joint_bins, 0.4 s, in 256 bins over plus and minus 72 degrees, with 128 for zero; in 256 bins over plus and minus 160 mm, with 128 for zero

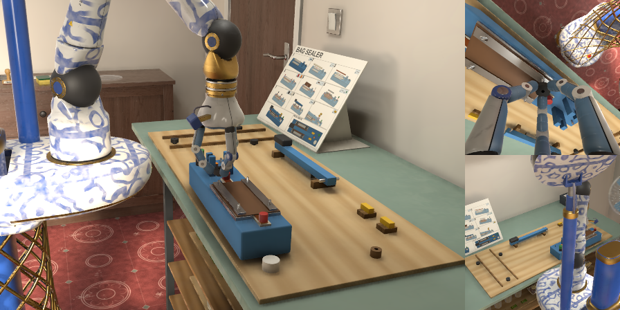R joints 50 15 1 117 0 48 -148, 312 -292 120, 0 0 -100, -16 99 0, 18, tips 0 -17 146, 16 9 146, -14 8 146. Torso joints 526. Base. Camera 12 -1195 470, 32 89 -32, 94 -33 2

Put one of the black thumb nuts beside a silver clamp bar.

128 130 128 129 128 125 127 6 128 128 128 128 128 128 128 128 128 128 128 128 128
